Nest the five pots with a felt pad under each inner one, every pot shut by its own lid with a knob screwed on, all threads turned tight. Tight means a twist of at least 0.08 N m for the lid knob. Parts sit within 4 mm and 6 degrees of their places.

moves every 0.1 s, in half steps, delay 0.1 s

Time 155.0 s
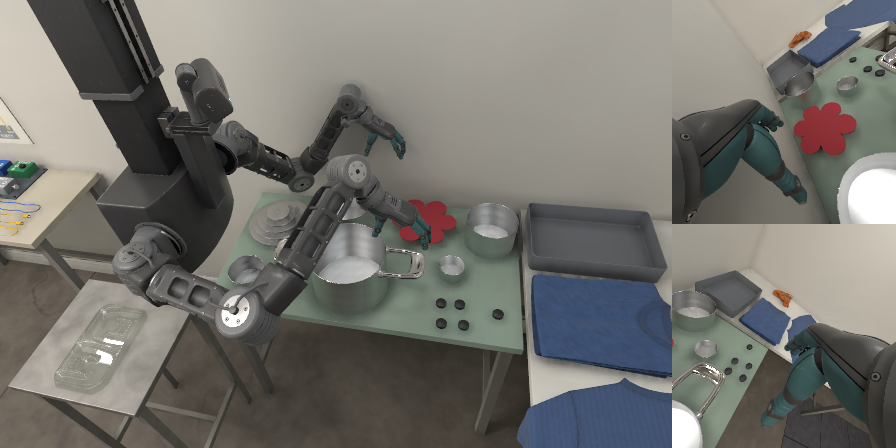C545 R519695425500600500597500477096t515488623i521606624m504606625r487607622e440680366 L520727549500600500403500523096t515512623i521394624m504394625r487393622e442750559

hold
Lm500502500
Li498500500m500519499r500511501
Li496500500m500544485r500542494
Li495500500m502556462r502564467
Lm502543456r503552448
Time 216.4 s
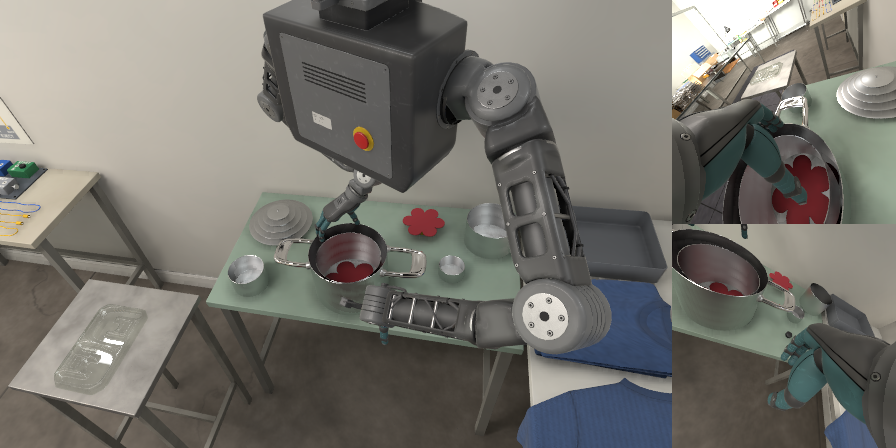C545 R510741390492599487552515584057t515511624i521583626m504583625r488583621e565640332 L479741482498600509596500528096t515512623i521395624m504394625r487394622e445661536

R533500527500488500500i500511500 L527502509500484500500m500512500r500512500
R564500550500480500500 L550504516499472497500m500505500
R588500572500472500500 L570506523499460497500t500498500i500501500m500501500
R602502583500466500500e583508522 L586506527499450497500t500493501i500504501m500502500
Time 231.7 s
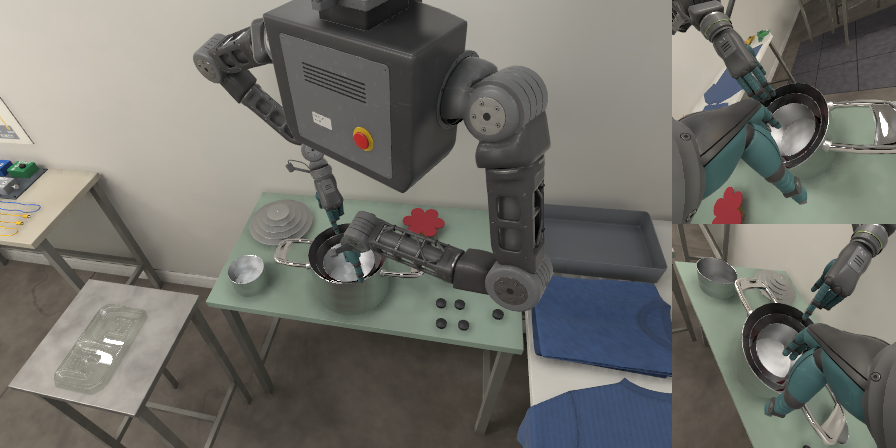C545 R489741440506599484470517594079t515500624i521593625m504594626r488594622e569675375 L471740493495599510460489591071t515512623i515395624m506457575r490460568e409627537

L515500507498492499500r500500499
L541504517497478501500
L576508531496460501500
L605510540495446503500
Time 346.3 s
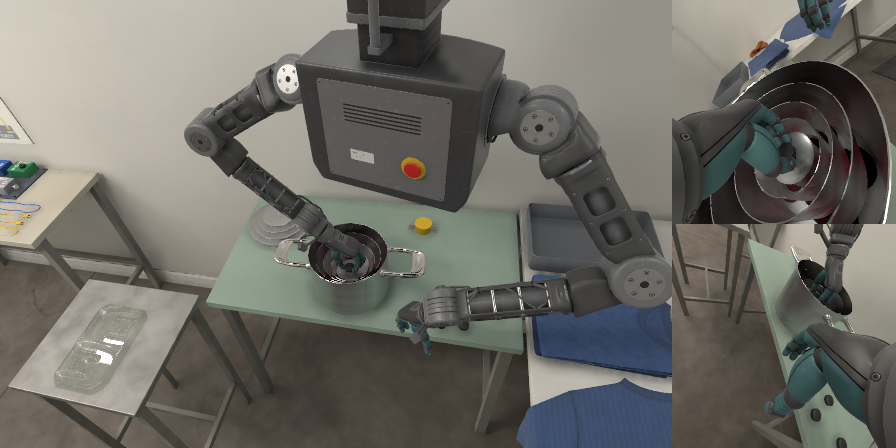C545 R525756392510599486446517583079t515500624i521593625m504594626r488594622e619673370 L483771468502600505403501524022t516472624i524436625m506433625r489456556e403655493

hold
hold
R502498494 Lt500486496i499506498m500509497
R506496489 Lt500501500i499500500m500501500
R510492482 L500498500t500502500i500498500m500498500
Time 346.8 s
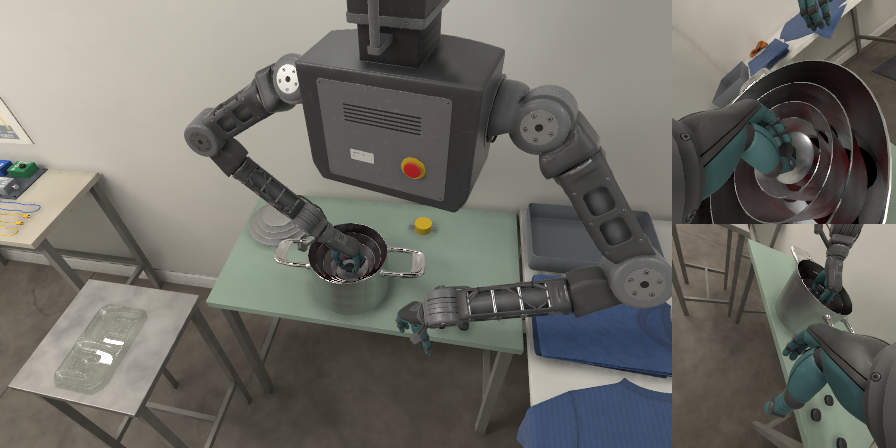C545 R525756391510599486446517583079t515500624i521593625m504594626r488594622e620672369 L483771468502600505403501524024t516472624i524435625m506433625r489456556e403655493

R511490478 L500490500t500504500i500496500m500496500
R512490475 L498470499t500510500i500489500m500490500r500501502
R514488471 L498446499t499511500i500489500m500489500r500501505
R517488466 L502420501500498500500t499508500m500494500
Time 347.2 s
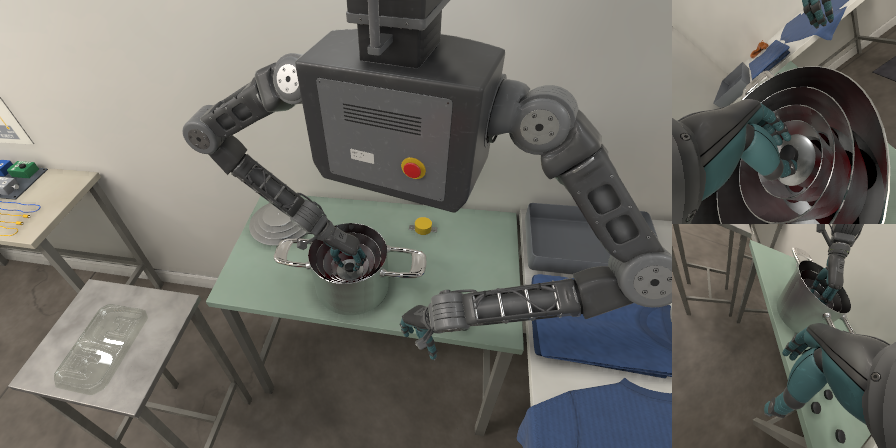C545 R528754386510599486446517583079t515500624i521593625m504594626r488594622e622669368 L482766468502600505403501524042t516481624i524425625m506424625r489457558e402651495

R519486462 L507404498i500496500m500498500r501501505
R519486460 L521400486500494500500r501501504
R519484460 L540410473500490500500r501502504e497478516
R519484460 L570442453498484499500t500501501r500502503
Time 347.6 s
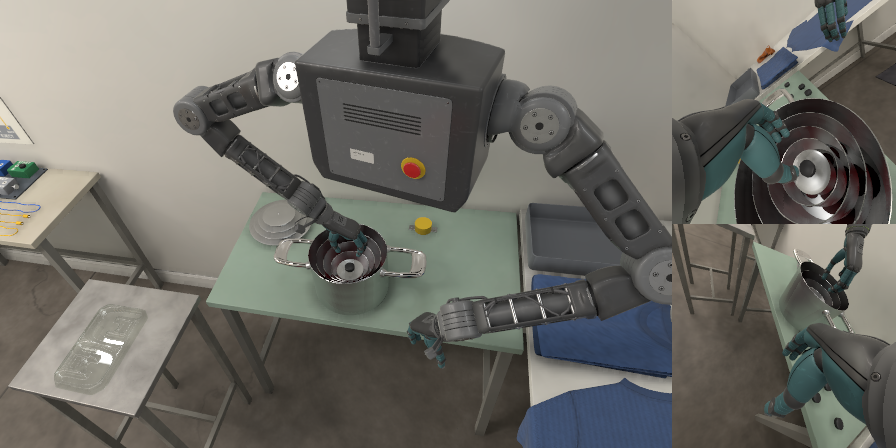C545 R531751379510599486446517583079t515500624i521593625m504594626r488594622e625664365 L486747465502600505402501521048t515485624i524422625m506422625r490459564e399642500

R521484461 L595474438497480501500r500501502
R521484461 L608492425497476501500i499500500
R522484457 L610496426497476501500
R519486460 L607500427497476501500
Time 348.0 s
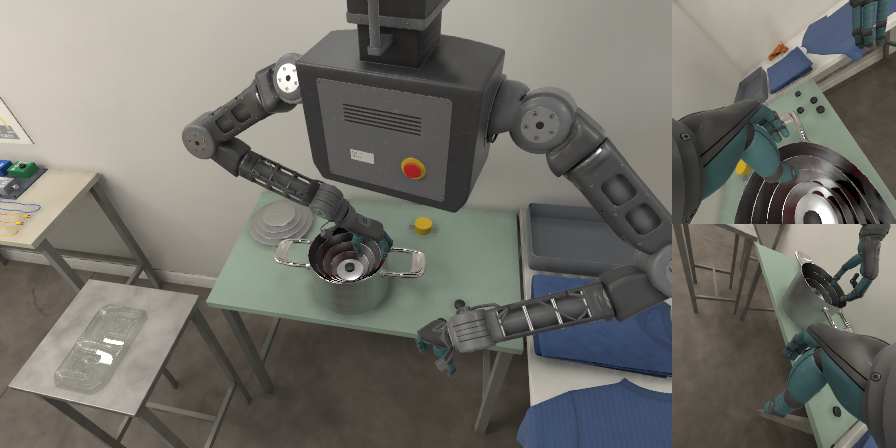C545 R536748371510599486446517583079t515500624i521593625m504594626r488594622e628659363 L507743452501600503400500505049t515486625i524422625m506422625r490460566e405661484

R519486460 L609502430498476499500
R519486460 L607504427498476499500
R521484461 L607510429498476499500e582564388
R520484462 L599532435497478501500
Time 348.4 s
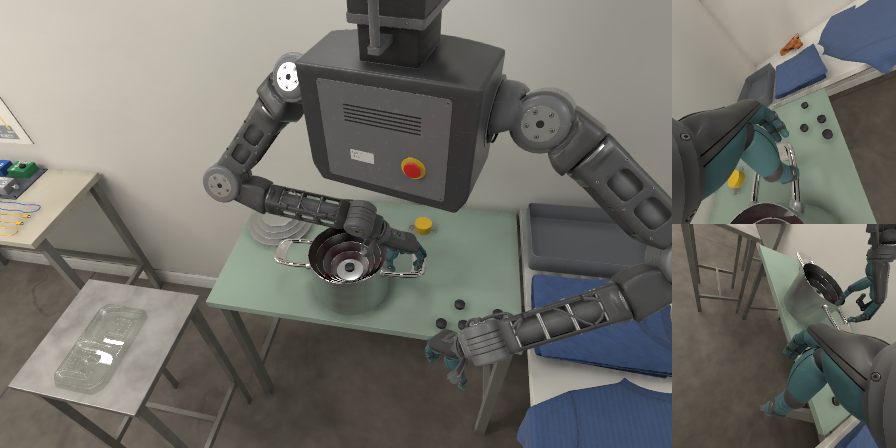C545 R540745363510599486446517583079t515500624i521593625m504594626r488594622e631654362 L528745437500600502401500489049t515486625i523422625m506421625r490460566e419677461

R518486464 L586558441498480499500
R515488467 L568588452498484499500
R514490469 L555606461498488499500
R512490475 L545616470498490499500e578530473
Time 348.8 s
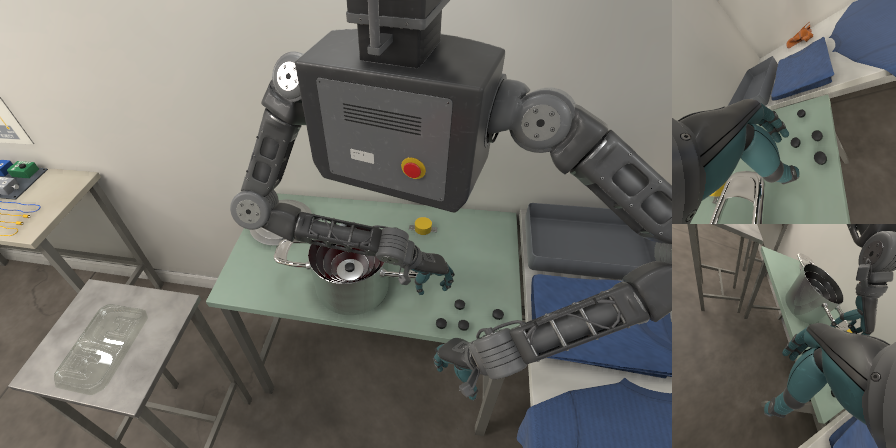C545 R543742356510599486446517583079t515500624i521593625m504594626r488594622e633651361 L543760427500600501403500477049t515486625i523422625m506421625r490460566e436684446

R511492478 L538614474498492499500
R509494484 L527596481498494499500
R506496487 L519572487
L509538492
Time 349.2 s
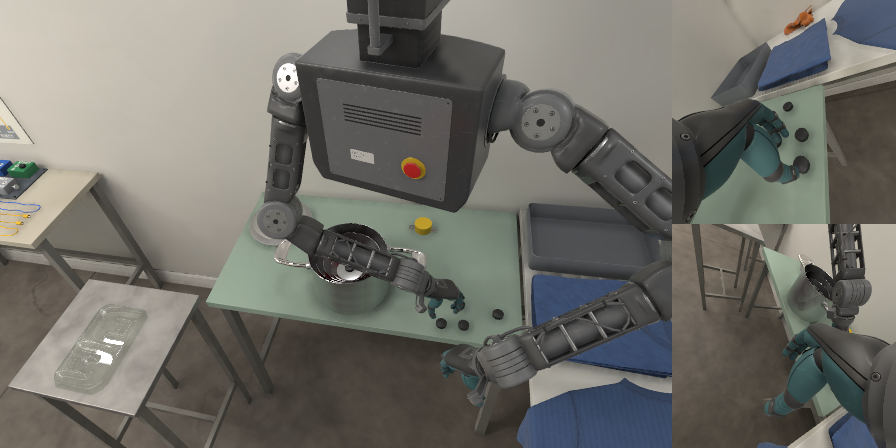C545 R545741352510599486446517583079t515500624i521593625m504594626r488594622e634649361 L550780423500600500404500473049t515486625i523422625m506421625r490460566e450688443

hold
R500500500 L498500499
hold
L500500500
hold
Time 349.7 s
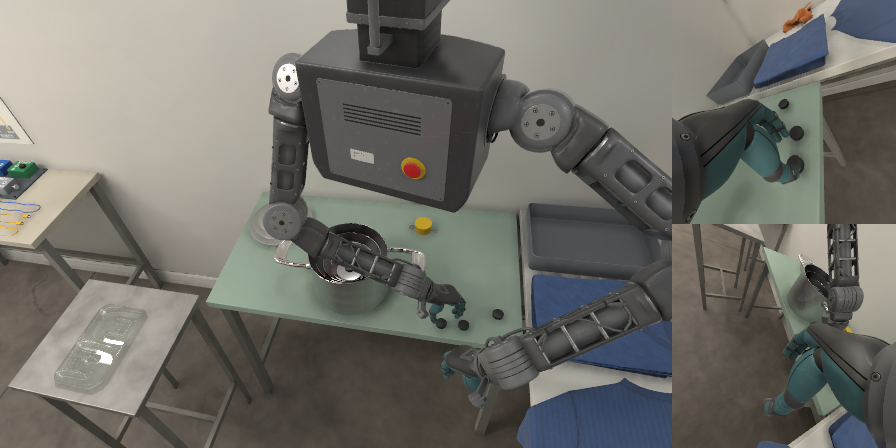C545 R545741352510599486446517583079t515500624i521593625m504594626r488594622e634649361 L550781423500600500404500473049t515486625i523422625m506421625r490460566e451688443

hold
hold
hold
R502500501
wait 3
L495520503
L489538507
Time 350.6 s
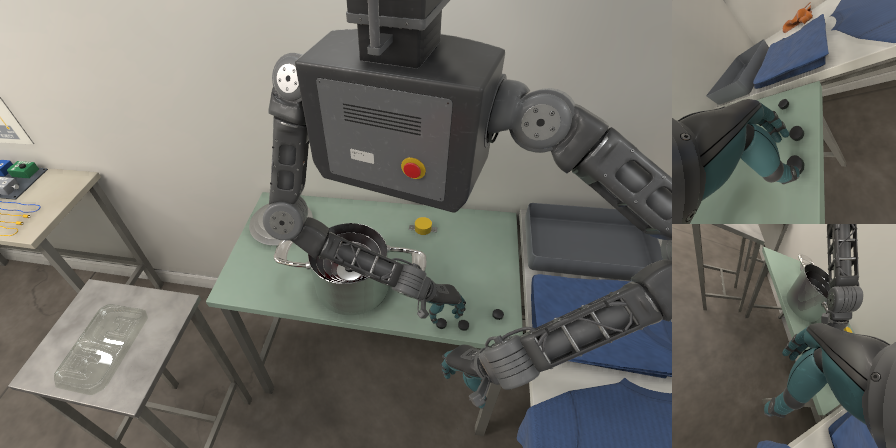C545 R546741352510599486446517583079t515500624i521593625m504594626r488594622e634649361 L550782423500600500404500473049t515486625i523422625m506421625r490460566e451688443

L487546508
L490540505500498500500
L495532503
L497522501
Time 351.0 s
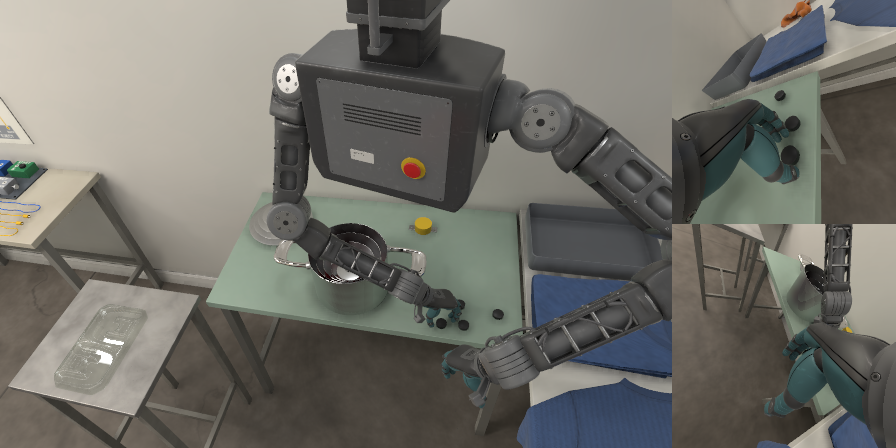C545 R546741352510599486446517583079t515500624i521593625m504594626r488594622e634649361 L548790424500600500404500472049t515486625i523422625m506421625r490460566e454690444

L499510502
L500504500
hold
hold
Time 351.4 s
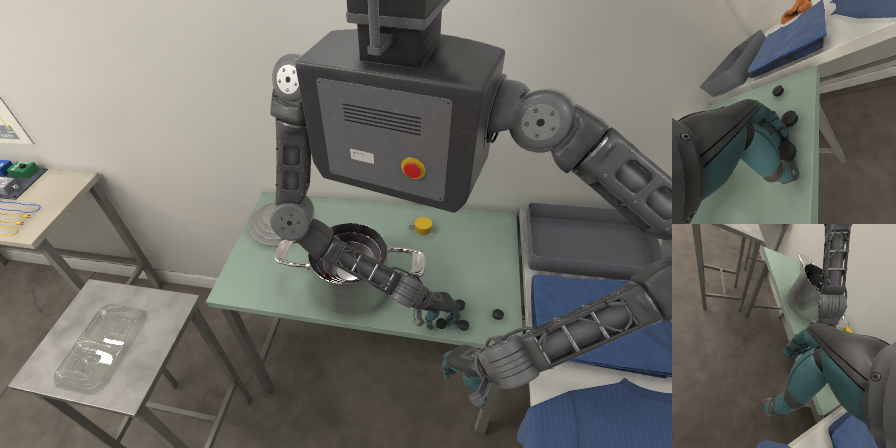C545 R546741352510599486446517583079t515500624i521593625m504594626r488594622e634649361 L547792424500600500404500472049t515486625i523422625m506421625r490460566e455690444

hold
L500502500
L500504500
L500504500
hold
Lt500499499
Lm500499500
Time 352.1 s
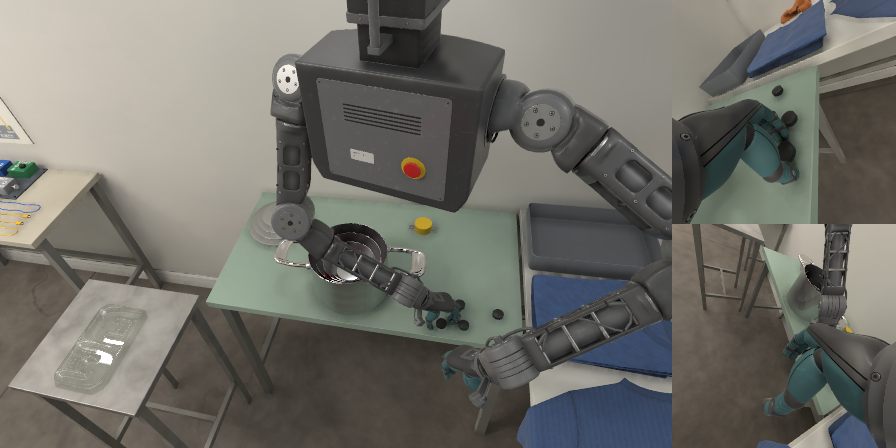C545 R546741352510599486446517583079t515500624i521593625m504594626r488594622e634649361 L548792424500600500404500472050t515486625i523422625m506422625r490460566e456690444

hold
Lt500495500i500504500m500505500
L499498502
L499496502i500504500
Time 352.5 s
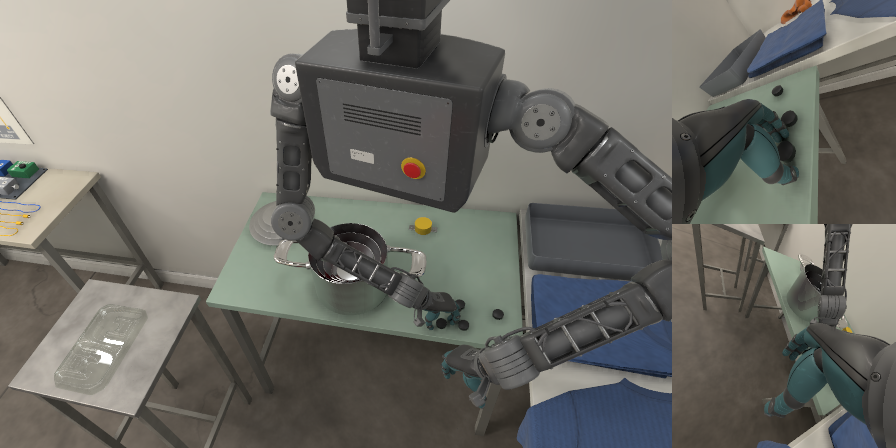C545 R546741352510599486446517583079t515500624i521593625m504594626r488594622e634649361 L548792424500600500404500472044t515483624i523424625m506425625r490460566e456690444

L499496502t500489500i500511500m500512500
Lt500489500i500511500m500512500
Lt500490500i500511500m500512500
Lt500499500i500502500m500500499
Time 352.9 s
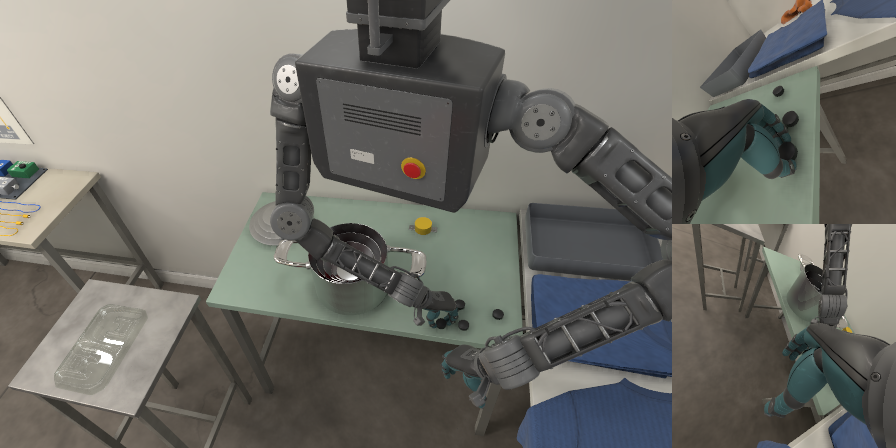C545 R546741352510599486446517583079t515500624i521593625m504594626r488594622e634649361 L548792425500600500404500472026t515476625i524434625m506435626r490460566e455690444

L500500500t501492498i500502499m500503498r500500499
Lt502481494i499506497m499507496r500500497
Lt502474491i498511496m499512495
Lt502477492r500500497
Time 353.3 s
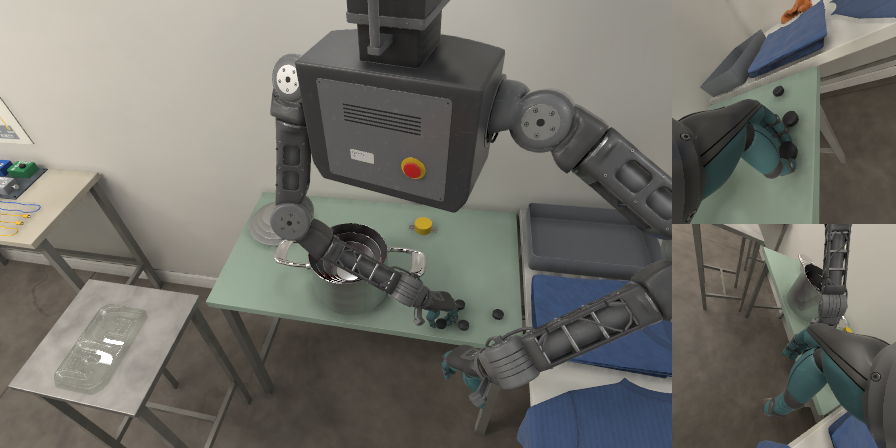C545 R546741352510599486446517583079t515500624i521593625m504594626r488594622e634649361 L548792425500600500404500472024t516473624i524433625m506434625r490460563e455690444

Lt501478493i498513496m500514495r500500497
hold
Lm500513495r500500497
Lr500499497
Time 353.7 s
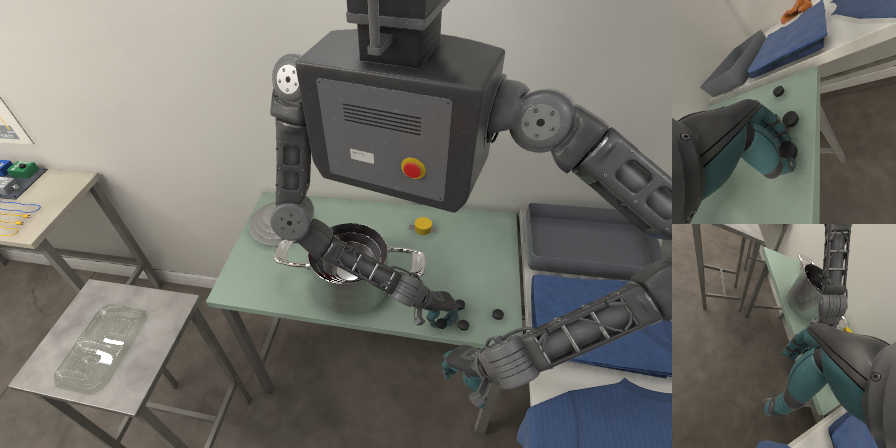C545 R546741352510599486446517583079t515500624i521593625m504594626r488594622e634649361 L548792425500600500404500472023t516473624i524434625m506435625r490460560e455690444

hold
L500496500
L500470500t501477492r500499498
L499438502
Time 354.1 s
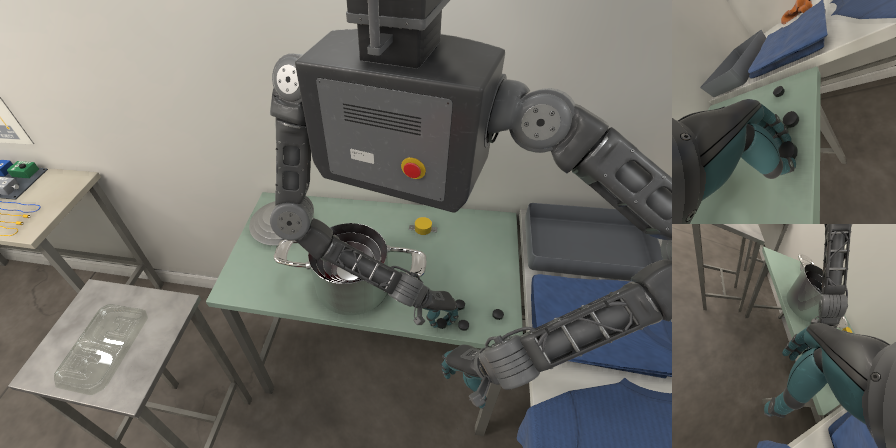C545 R546741352510599486446517583079t515500624i521593625m504594626r488594622e634649361 L548790425500600500404500472023t516473624i524434625m506435625r490458558e454689444

L497406503500498500500e448484498
L491390508500496500500r499499499
L484382516500488500500
L474384523500478500500
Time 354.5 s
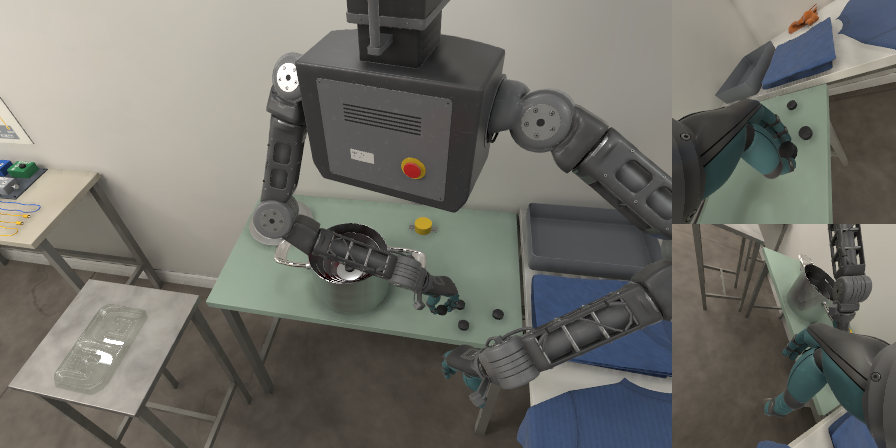C545 R546741352510599486446517583079t515500624i521593625m504594626r488594622e634649361 L546769426500600500405500468023t515473624i524434625m506435625r489457556e442685443

L460388540502464501500
L445394554501452503500e433446472
L427414571501436503500
L414440584501426503500
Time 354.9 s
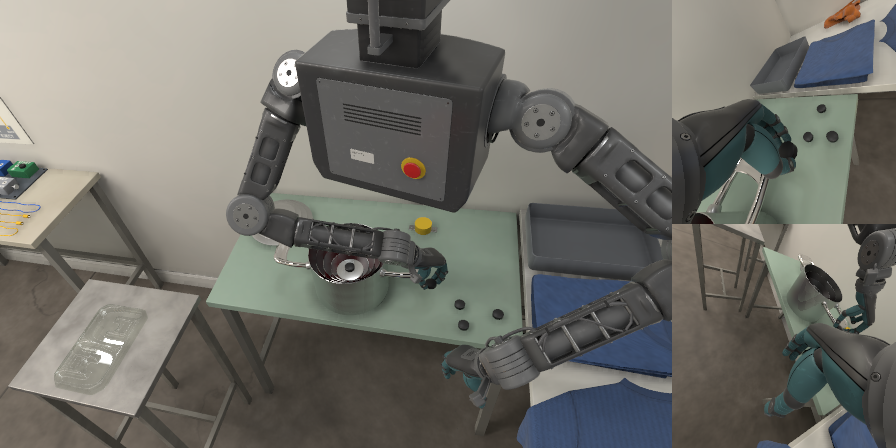C545 R546741352510599486446517583079t515500624i521593625m504594626r488594622e634649361 L536748435500600500419500441023t515473624i524434625m506435625r489457556e429675437

L404468591502416501500e451444476
L401486594500412500500e460466502
L399498598501410503500e467490529
L399502598501410503500e474492527
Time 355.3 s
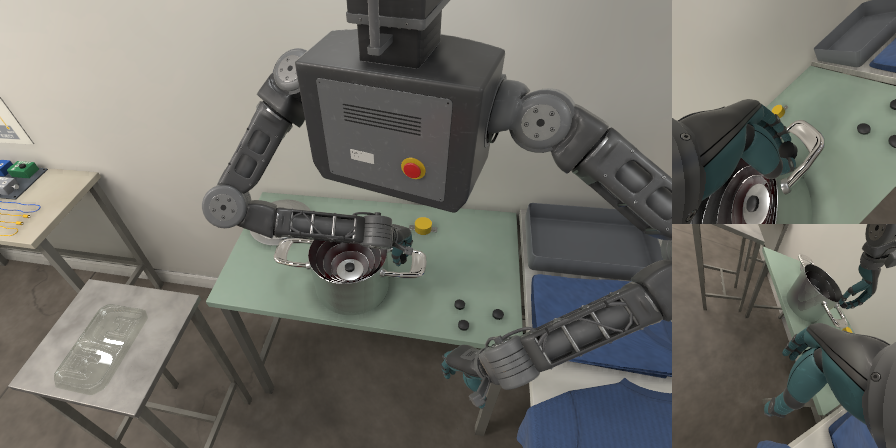C545 R545741352510599486446517583079t515500624i521593625m504594626r488594622e634649361 L516743453500600499465499406023t515473624i524434625m506435625r489457556e420667437

L399502598501408503500e479494525
L398504595501408503500e483492513
L397504597501410503500e487494513
L398504595501410503500e489496513
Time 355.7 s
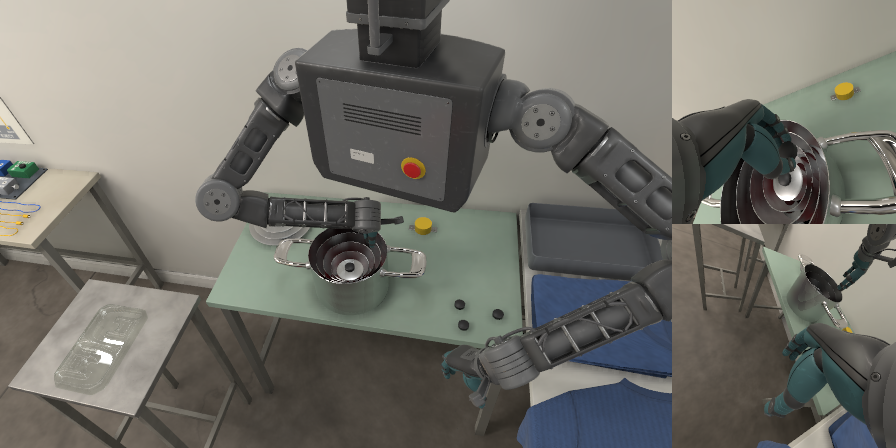C545 R546741352510599486446517583079t515500624i521593625m504594626r488594622e634649361 L496743472501600500526499404023t515473624i524434625m506435625r489457556e416665441

L397502597501408503500e496498505
Re503506505 L399502600501408503500e508502488
L397504597499410502500e519506474
L397506597499410502500e540518460
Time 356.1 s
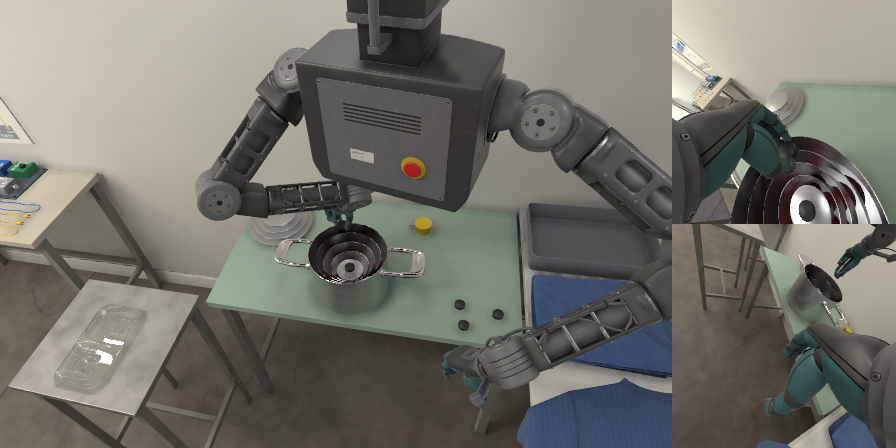C545 R546741352510599486446517583079t515500624i521593625m504594626r488594622e634649362 L476743491501600499578499437023t515473624i524434625m506435625r489457556e416665440

L397506599501410503500t500477493
L397512597501410503500
L397522597501412503500e571568514
L401534594501412503500e563574547
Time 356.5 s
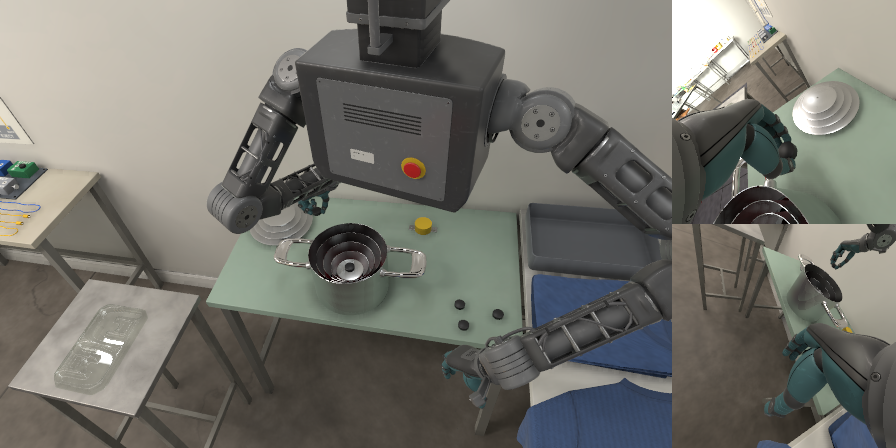C545 R546741352510599486446517583079t515500624i521593625m504594626r488594622e634649362 L455745510501600500600499493023t514473624i523435625m506435625r489457556e428674436

L406550592501416503500e552572573
L409560588499418502500e548566591
L409566586499422502500e550560600
L410566585499422502500e551550611
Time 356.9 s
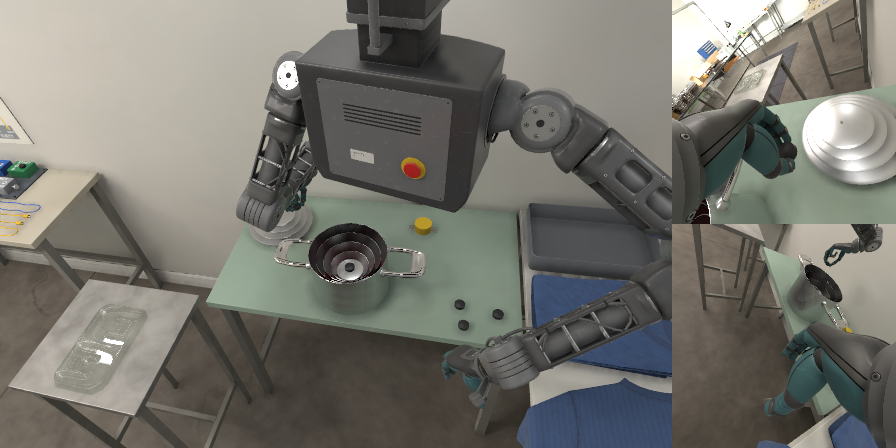C545 R546741352510599486446517583079t515500624i521593625m504594626r488594622e634649362 L437756528500600500587500549023t514473624i523435625m506435625r489457556e439687453

L412568583501424503500e544538623
L416566578501428503500e533522632
L437562560501446503500
L459552535500466500500
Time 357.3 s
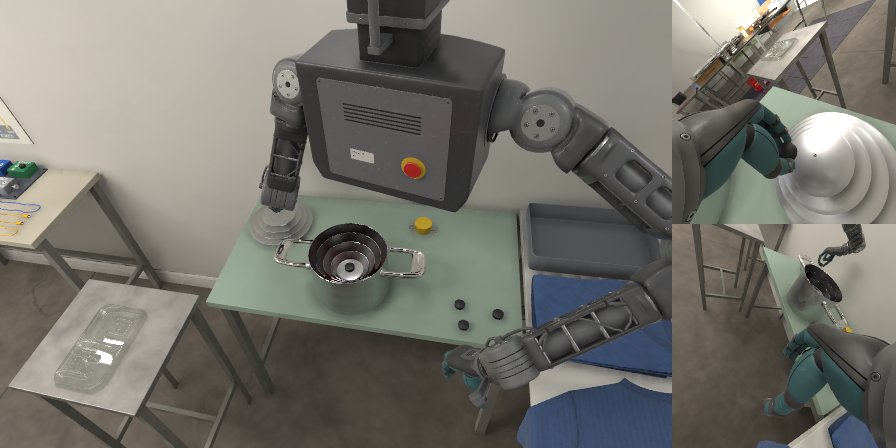C545 R545741352510599486446517583079t515500624i521593625m504594626r488594622e634649362 L421769543500600500554500584023t514473624i523435625m506435625r489457556e446692478

L483534513500484500500
hold
hold
Lt503476492
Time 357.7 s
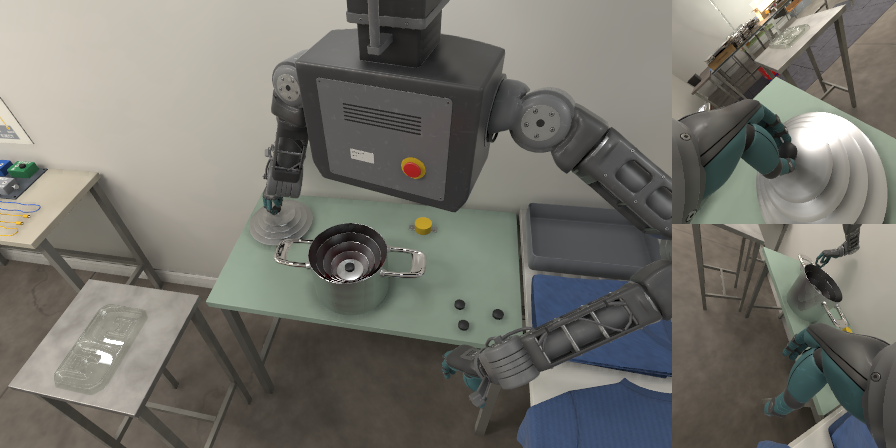C545 R546741352510599486446517583079t515500624i521593625m504594626r488594622e634649362 L418773545500600500548500588023t514473624i523435625m506435625r489457556e446692483

hold
hold
hold
L501508498
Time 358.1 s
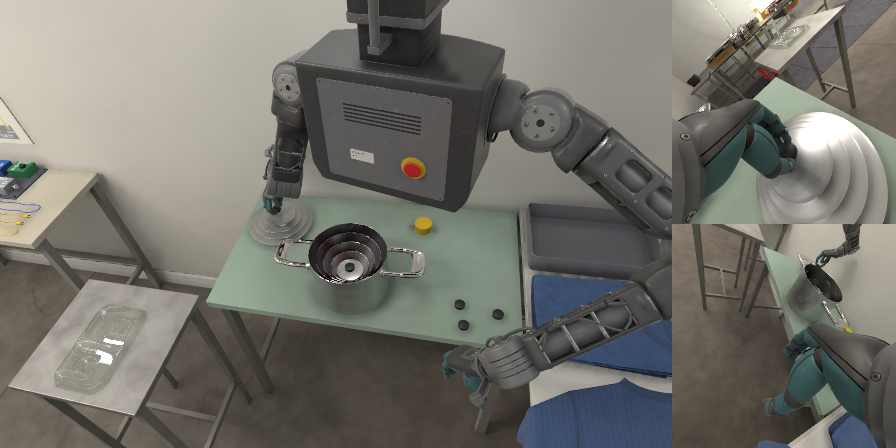C545 R546741352510599486446517583079t515500624i521593625m504594626r488594622e634649362 L418773544500600500548500588023t515473624i524435625m506435625r489457556e446692483

L501514498
L503516499
L502510501
L499508502
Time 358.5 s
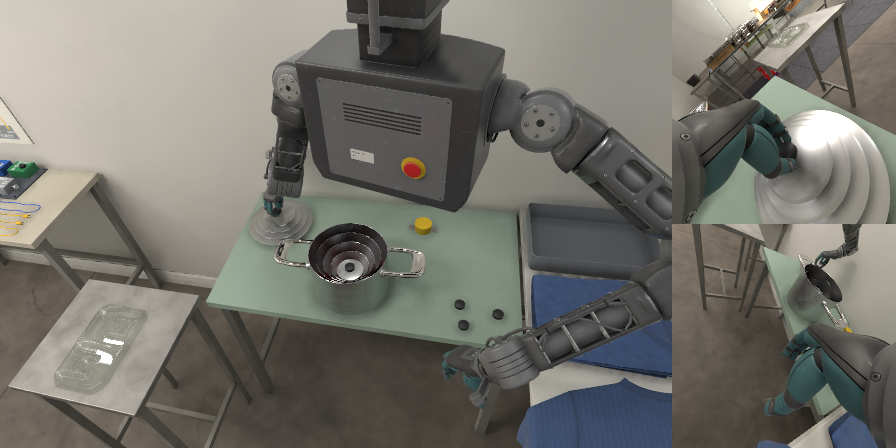C545 R546741352510599486446517583079t515500624i521593625m504594626r488594622e634649362 L419775544500600500548500588023t515473624i524435625m506435625r489457556e447692484

L498508499
L500510500
L500510500
hold
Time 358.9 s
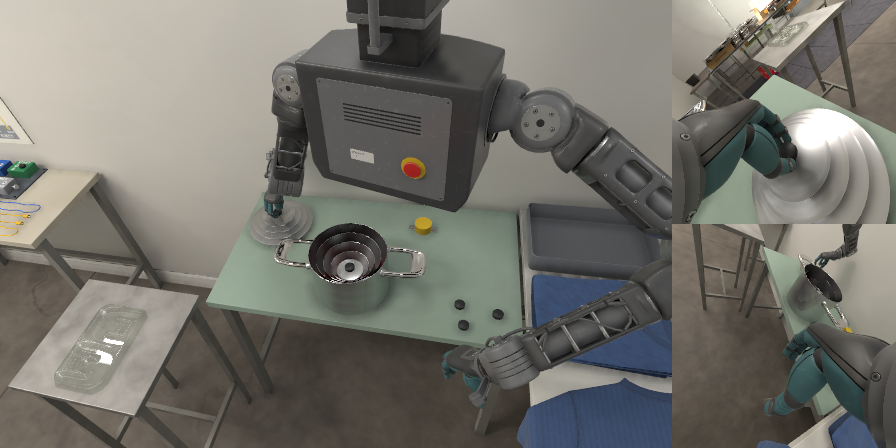C545 R545741352510599486446517583079t515500624i521593625m504594626r488594622e634649362 L419777544500600500548500588023t515474624i524435625m506436624r489457556e447692485

L500506500i498512497m500511496
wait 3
L500506500502550501500t502474491i498513496m500512496
L500506500502600501500t502473491
L501506496500630500500e426478409
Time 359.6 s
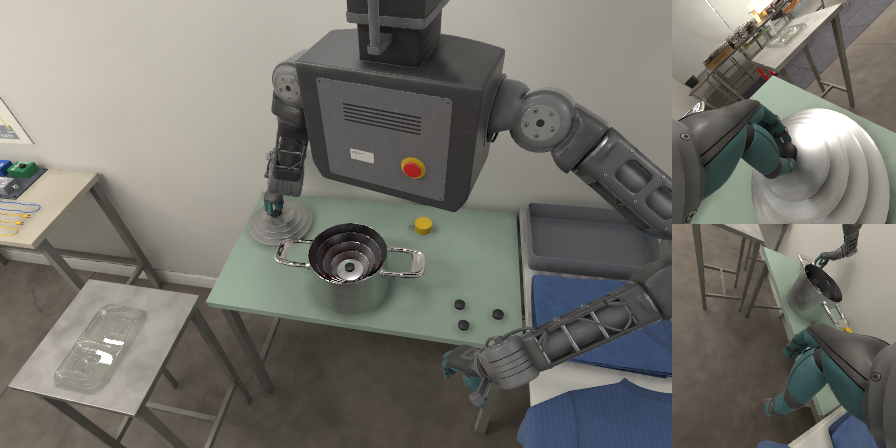C545 R545741352510599486446517583079t515500624i521593625m504594626r488594622e634649362 L418777545500600500565500576023t515474624i523435625m506436624r489457556e444692479

L503506497498632499500
L503506497499632497500
L503506497501632498500e397430442
L504506495501632498500
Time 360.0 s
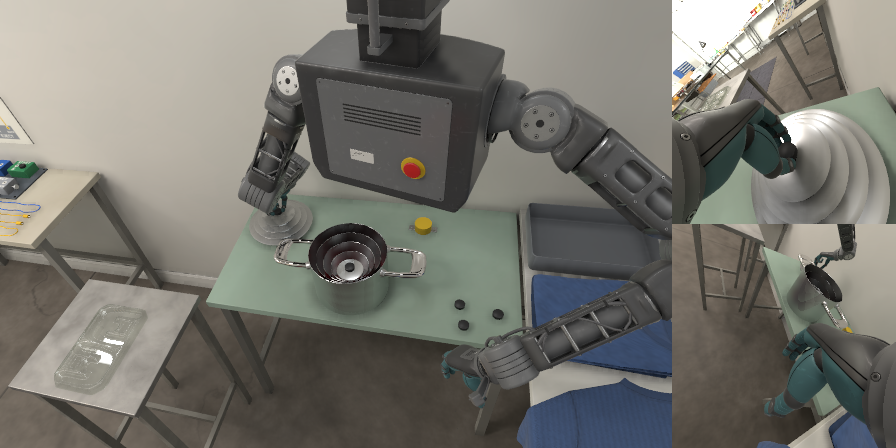C545 R545741352510599486446517583079t515500624i521593625m504594626r488594622e634649362 L418777545499600500600501497023t515474624i524435625m506436624r489457556e426682464

L504506495499632497500e395406485
L506506496499630497500
L506506496499630496500e417406528
R503500499 L506506494499632496500
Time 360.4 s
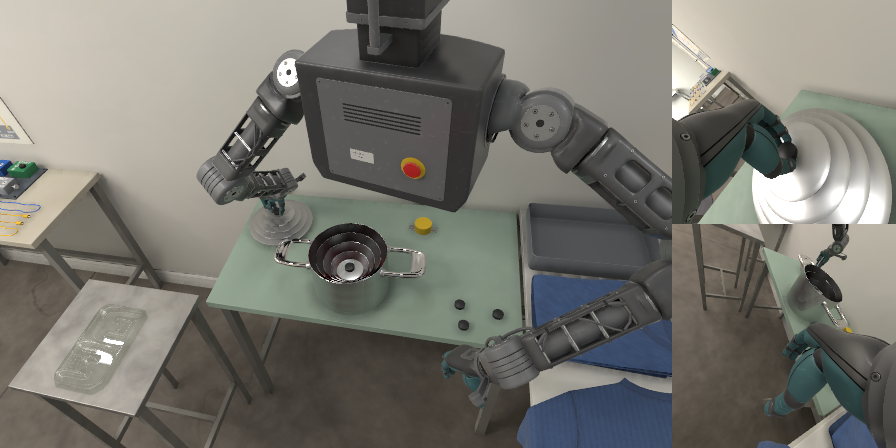C545 R545741352510599486446517583079t515500624i521593625m504594626r488594622e634649362 L417777546499600501560501420023t515473624i524435625m506436624r489457556e407664464

L504506493499632497500
L504506493499632497500
L504506493499632497500
L504506495499632497500
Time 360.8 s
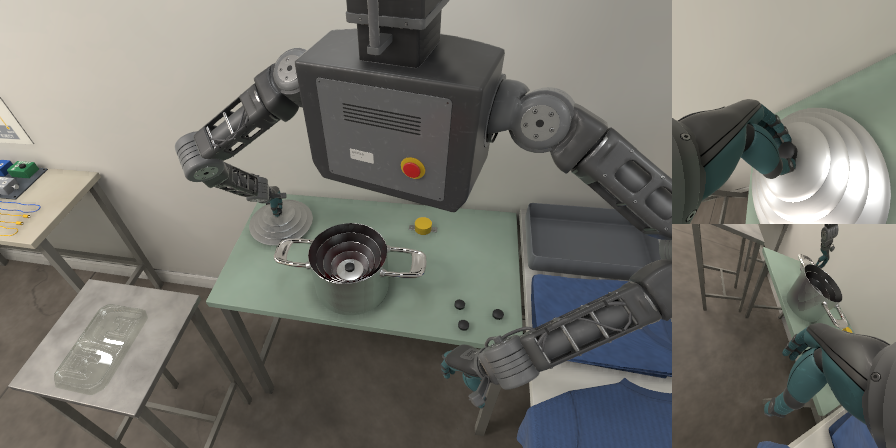C545 R545741352510599486446517583079t515500624i521593625m504594626r488594622e634649362 L418777546499600501475501403023t515474624i524435625m506436624r489457556e401656472

L502506492499632497500e516522562
L502506492499632497500
L502506492498632499500
L502506494498632499500
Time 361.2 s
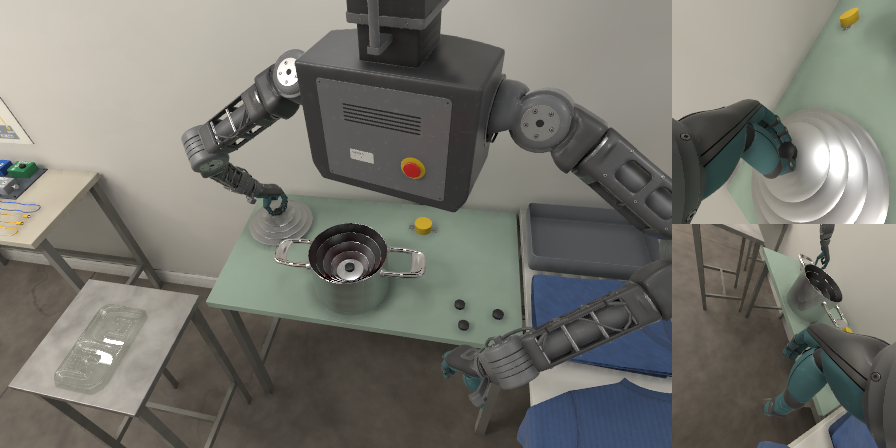C545 R545741352510599486446517583079t515500624i521593625m504594626r488594622e634649362 L418777546500600501409501459023t514474624i523435625m506436624r489457556e405660486

L502506494498632499500
L500506494498632499500
L500506494500632500500
L499506496500632500500
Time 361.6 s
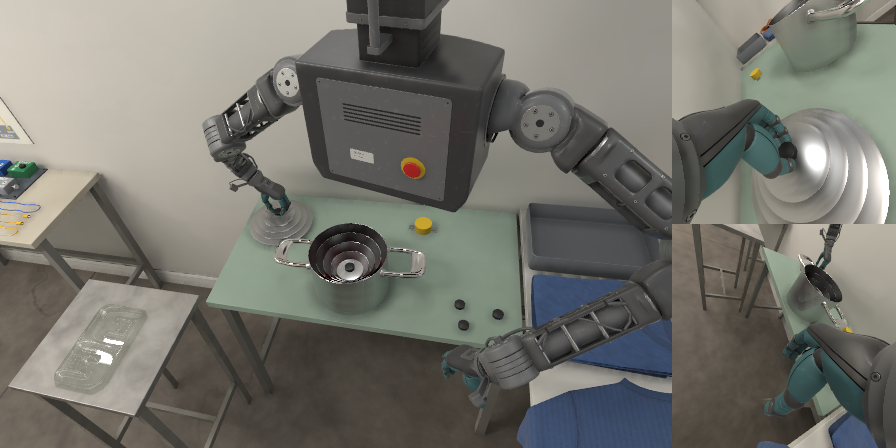C545 R545741352510599486446517583079t515500624i521593625m504594626r488594622e634649362 L418777546500600501411500546023t514474624i523435625m506436624r489457556e414664504

L499504496498622499500
L499504496497582501500
hold
hold
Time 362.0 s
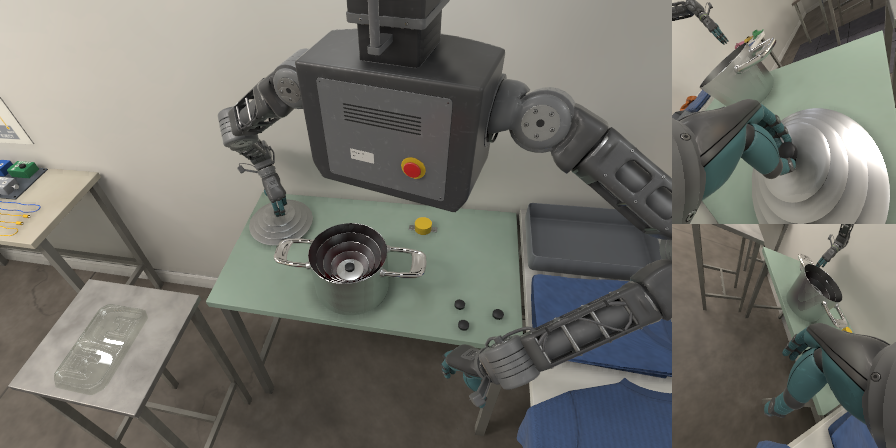C545 R546741352510599486446517583079t515500624i521593625m504594626r488594622e634649362 L418777546500600500460500592023t514474624i523435625m506436624r489457556e418664510

hold
L499504497t502478493i498511497m500509498
L498502499t501491498i499504499m500504499
L498500499t500501500i500499500m500499500
L498498499500492500500t500503500i500497500m500497500
L498498499500452500500t500505500i500495500m500495500
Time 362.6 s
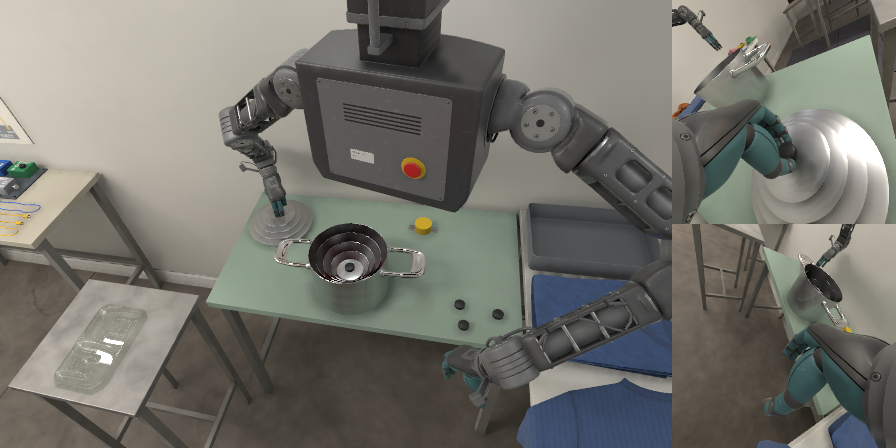C545 R546741352510599486446517583079t515500624i521593625m504594626r488594622e634649362 L418776546500600500461500592026t514476624i523434625m506435625r489457556e418664510

L500500500499404502500t500510500i500488500m500488500r500502504
L499500497499376502500t501509500r501503506e465498445
L501500496499370502500t501505500i500493500r501503507
L501500496500370500500r501501506
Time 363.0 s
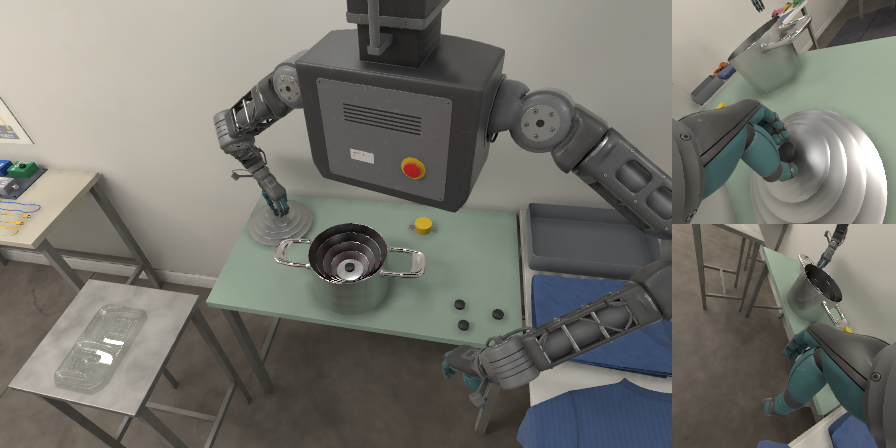C545 R546741352510599486446517583079t515500624i521593625m504594626r488594622e634649362 L418776546500600500413500550047t515484624i523423625m506423625r490460560e412663501

L502500501500370500500r500500504
L502500501502370501500r500499503
L503500499502370501500e463476398
L503498499500368500500r500500501
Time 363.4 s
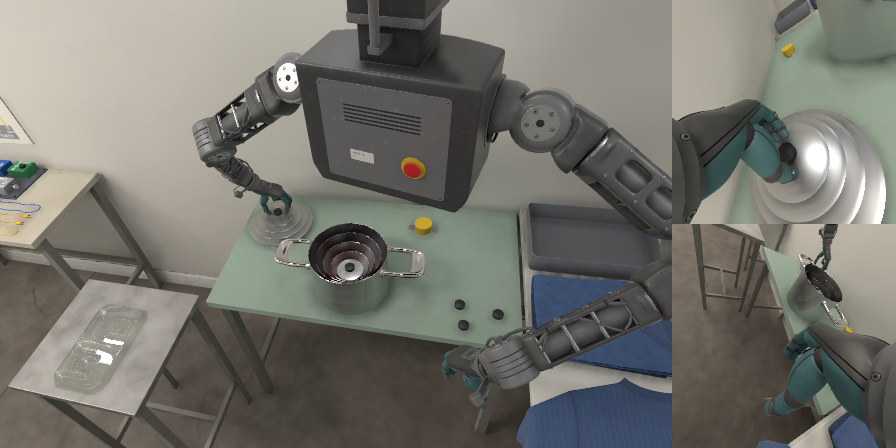C545 R546741352510599486446517583079t515500624i521593625m504594626r488594622e634649362 L418777545500600500407499464048t515485624i523422625m506422625r490460565e403658483

L502498501500368500500
L502498501499370502500
L502500501501370503500t500496500i500503500m500503500
L504500501501370503500t500493500r500500499
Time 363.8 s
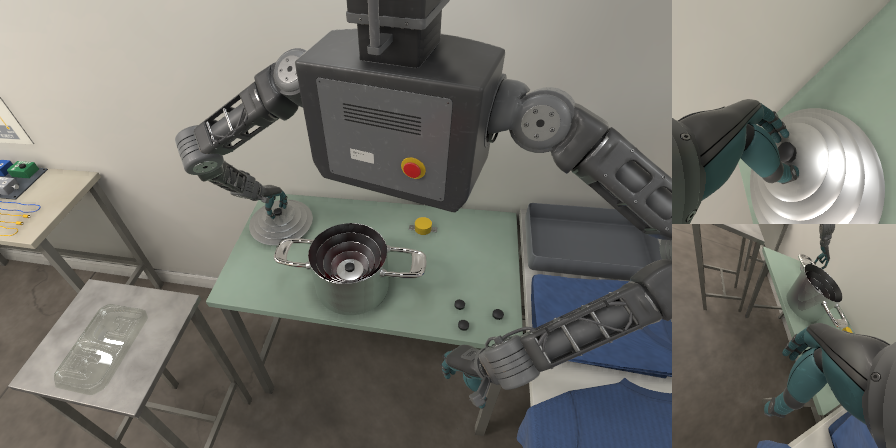C545 R546741352510599486446517583079t515500624i521593625m504594626r488594622e634649362 L418776545500600499470499405048t515485624i523422625m506422625r490460566e401655471

L504500499502368501500t500497500i500503500r499500500e527542460
L504498499500370500500t500491498i500505499m500504499r500500499
L504498501499370502500t500501500i500501500m500501500r500500501
L503500503499370502500e588598476
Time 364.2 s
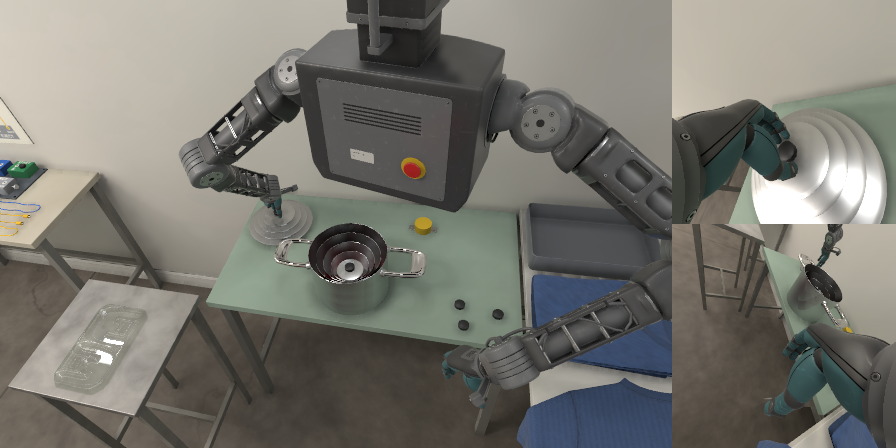C545 R546741352510599486446517583079t515500624i521593625m504594626r488594622e634649362 L418776545501600501556500417036t515477624i523427625m506426625r490460566e409666463

L506500502499370502500
L503500503499370502500e604592523
L501500503497370501500
L501498503499370502500
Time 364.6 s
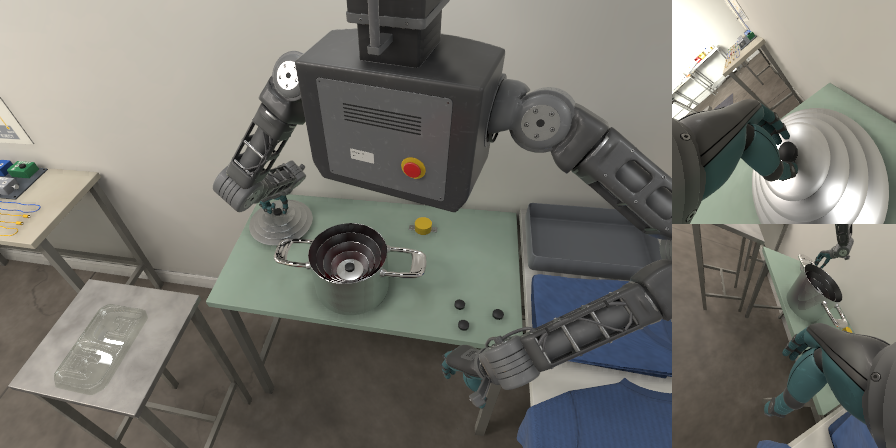C545 R546741352510599486446517583079t515500624i521593625m504594626r488594622e634649362 L418777545500600501600500492040t515480624i523426625m506426625r490460567e428684466

L501498503499370502500e595552577
L502500501499370502500
L501500503498378499500
L504500501498420499500
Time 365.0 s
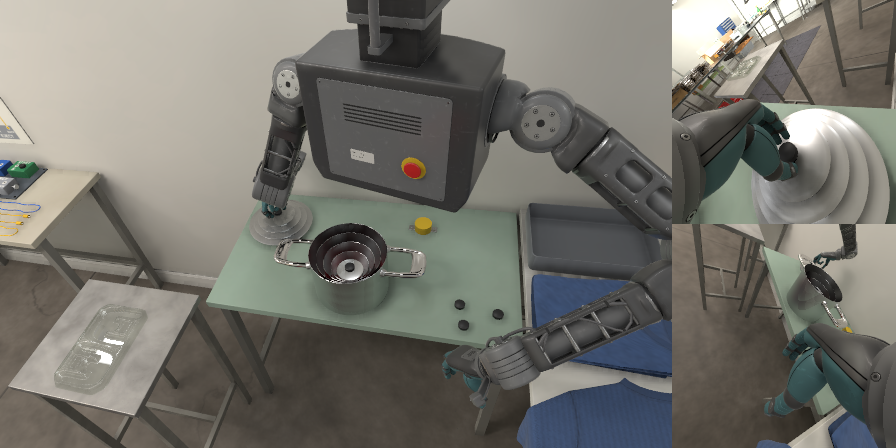C545 R546741352510599486446517583079t515500624i521593625m504594626r488594622e634649362 L418776545500600501568500573040t515481624i523426625m506426625r490460567e445692482

hold
L501500498499494502500
hold
hold
